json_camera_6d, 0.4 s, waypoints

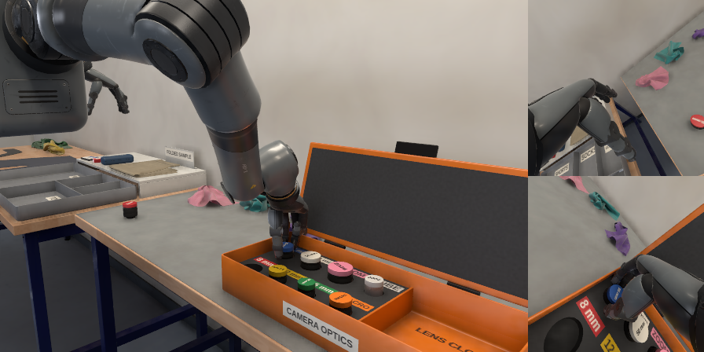R 42 147 881, 0 98 21, 38 -20 90, 43, tips 16 17 124, 26 76 124, 6 77 125, -13 41 63. L -502 -211 1352, 0 98 22, -74 15 -66, 96, tips 17 13 122, 29 -106 123, 6 -107 125, -18 -107 121. Camera 397, 0 -98 -21
{"right": {"position": [0.042, 0.147, 0.881], "rotation": [-0.926, -0.079, 0.368, 0.377, -0.198, 0.905], "gripper": 0.043, "thumb": [0.016, 0.017, 0.124], "index": [0.026, 0.076, 0.124], "middle": [0.006, 0.077, 0.125], "ring": [-0.013, 0.041, 0.063]}, "left": {"position": [-0.502, -0.211, 1.352], "rotation": [0.676, 0.159, -0.720, -0.737, 0.151, -0.659], "gripper": 0.096, "thumb": [0.017, 0.013, 0.122], "index": [0.029, -0.106, 0.123], "middle": [0.006, -0.107, 0.125], "ring": [-0.018, -0.107, 0.121]}}

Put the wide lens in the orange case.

{"right": {"position": [0.041, 0.141, 0.878], "rotation": [-0.926, -0.079, 0.369, 0.377, -0.198, 0.905], "gripper": 0.050, "thumb": [0.016, 0.012, 0.124], "index": [0.027, 0.082, 0.124], "middle": [0.006, 0.082, 0.125], "ring": [-0.013, 0.041, 0.065]}, "left": {"position": [-0.502, -0.211, 1.352], "rotation": [0.685, 0.152, -0.713, -0.729, 0.147, -0.669], "gripper": 0.096, "thumb": [0.017, 0.013, 0.122], "index": [0.029, -0.106, 0.123], "middle": [0.006, -0.107, 0.125], "ring": [-0.018, -0.107, 0.121]}}
